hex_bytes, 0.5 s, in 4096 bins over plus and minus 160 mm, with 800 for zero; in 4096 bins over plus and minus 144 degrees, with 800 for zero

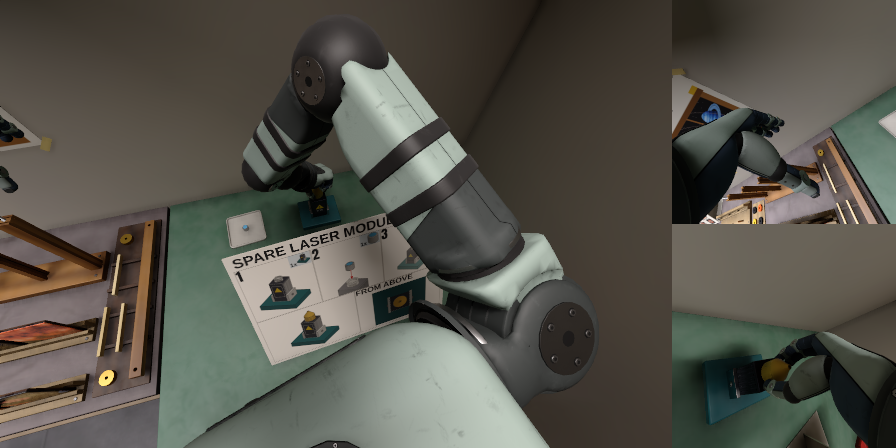R -46 572 422, 1 100 -1, 62 0 78, 23, tips 13 21 104, 20 58 105, 5 55 105, -8 34 51. L -412 259 244, 0 100 0, 48 0 -88, 81, tips 13 10 103, 18 -89 104, 3 -89 105, -11 -90 102. Base. Head -29 60. Camera 684, 0 87 49, 100 0 0

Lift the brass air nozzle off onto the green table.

8017FD8058068034ECE898028337ED7F97D07F77FE7E17EF80080D7D680C7FC800800800800000800800800800800800800800800800800800800800800800800
